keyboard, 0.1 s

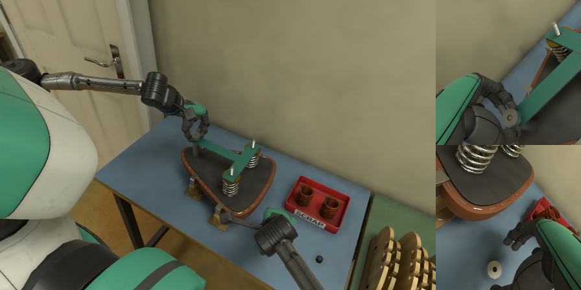R 142 669 359, 1 100 -2, 35 1 94, 61, tips 15 9 124, 24 84 125, 6 84 125, -10 40 66, -21 39 60. L -54 543 614, 0 100 0, -70 0 -71, 20, tips 15 -30 124, 24 -64 124, 6 -64 124, -10 -40 64, -21 -39 58. Base. Camera 1514, 2 69 73, 100 -2 0

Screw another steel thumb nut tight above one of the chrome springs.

L> x15 index -1 1 0 middle -1 2 0 ring 0 0 -1 little 0 0 -1
